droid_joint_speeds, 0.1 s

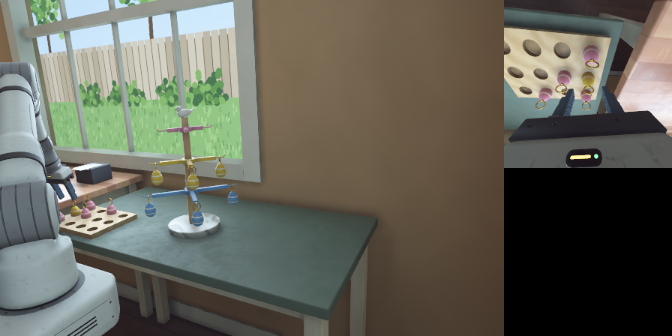R joints -56 47 81 -22 41 62, 487 538 103, 33 6 -94, -16 99 0, 52. Torso joints 415. Camera -278 -691 487, 84 48 -24, 48 -88 -5

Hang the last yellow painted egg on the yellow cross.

[0.02, 0.12, -0.06, -0.02, -0.06, 0.02, 0.52, 0.000]
